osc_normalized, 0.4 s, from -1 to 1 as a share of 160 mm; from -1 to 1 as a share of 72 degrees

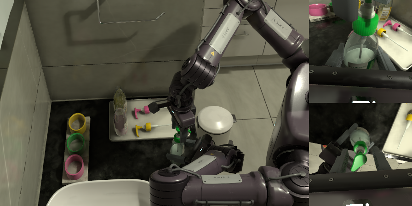R 419 19 986, 0 0 -100, 66 -75 0, 50. L 428 18 890, 92 -17 -34, -18 -98 -1, 62. Base. Camera 225 827 2014, 22 -64 -73, -94 -33 0

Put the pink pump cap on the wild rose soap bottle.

[0.104, -0.114, 0.279, 0.000, -0.002, -0.021, 0.09, 0.227, 0.049, 0.034, -0.005, -0.001, 0.020, 0.05, 0.000, 0.000, 0.000]
